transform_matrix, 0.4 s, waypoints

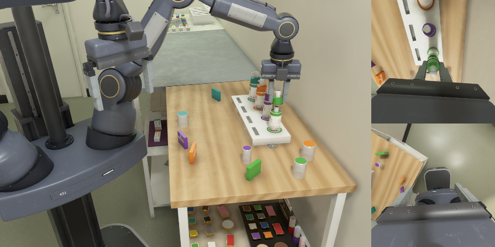R 373 56 309, 0 0 -100, 0 -100 0, 110. L 397 570 140, -1 0 -100, 75 66 0, 30. Base. Camera 925 -224 564, -69 54 -48, 64 76 -5
right matrix: 1.000 0.000 -0.002 0.373 0.000 -1.000 -0.002 0.056 -0.002 0.002 -1.000 0.309; gripper: 0.110
left matrix: -0.663 0.748 -0.006 0.397 0.748 0.663 0.001 0.570 0.005 -0.004 -1.000 0.140; gripper: 0.030
base: 0.000 0.000 0.000

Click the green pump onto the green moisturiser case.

right matrix: 1.000 0.000 -0.001 0.373 0.000 -1.000 -0.001 0.056 -0.001 0.001 -1.000 0.309
left matrix: -0.663 0.749 -0.007 0.397 0.749 0.663 0.000 0.570 0.005 -0.005 -1.000 0.135; gripper: 0.000
